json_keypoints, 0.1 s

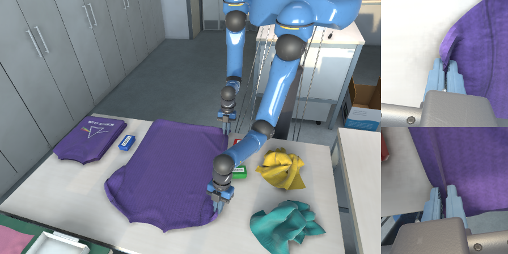R 284 66 818, 13 15 -98, 77 -64 0, 10. L 541 474 818, 17 12 -98, 59 -81 0, 7. Base. Camera 792 990 1713, -24 -74 -63, -92 37 -8
{"right": {"points": [269.0, 47.8, 935.4, 272.9, 75.8, 817.8, 295.7, 56.6, 817.8]}, "left": {"points": [520.6, 459.3, 935.4, 548.9, 463.2, 818.1, 533.2, 484.6, 818.0]}, "base": [0.0, 0.0, 0.000]}

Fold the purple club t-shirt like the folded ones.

{"right": {"points": [273.3, 44.9, 931.2, 278.9, 71.2, 813.5, 297.9, 55.2, 813.5]}, "left": {"points": [524.5, 456.3, 931.2, 552.4, 459.8, 813.7, 536.2, 481.9, 813.7]}}
